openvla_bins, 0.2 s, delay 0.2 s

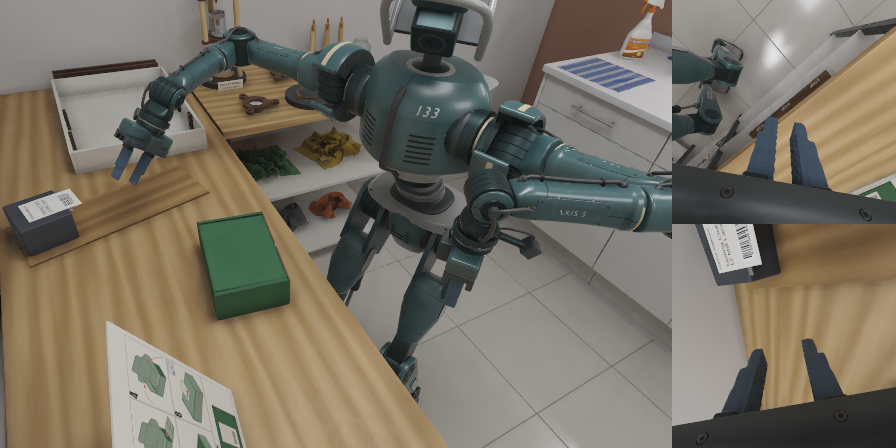R -477 -108 1065, -49 87 10, 48 16 86, 36. L 198 120 795, -8 76 64, -42 55 -72, 14. Base. Camera 1614, 7 -77 -64

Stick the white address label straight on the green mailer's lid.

98 122 141 128 129 129 83 128 128 128 128 128 128 33 128 128 128
